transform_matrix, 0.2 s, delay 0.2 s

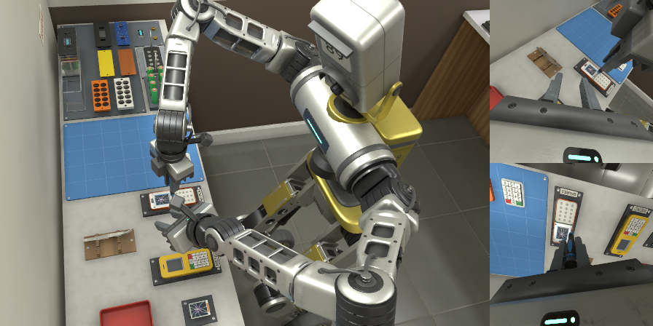R 423 -68 113, 0 0 -100, -33 94 0, 16. L 461 42 139, 37 -67 -64, -88 -48 0, 34. Base. Camera 572 534 1006, -30 -54 -78, -93 34 12
right matrix: -0.942 -0.335 -0.003 0.423 -0.335 0.942 0.003 -0.068 0.002 0.004 -1.000 0.113; gripper: 0.016
left matrix: 0.311 -0.876 0.369 0.461 -0.564 -0.483 -0.670 0.042 0.765 0.000 -0.644 0.139; gripper: 0.034
base: 0.000 0.000 0.000

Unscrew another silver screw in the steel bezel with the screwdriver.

right matrix: -0.827 0.563 -0.005 0.423 0.563 0.827 0.000 -0.070 0.004 -0.003 -1.000 0.114; gripper: 0.000
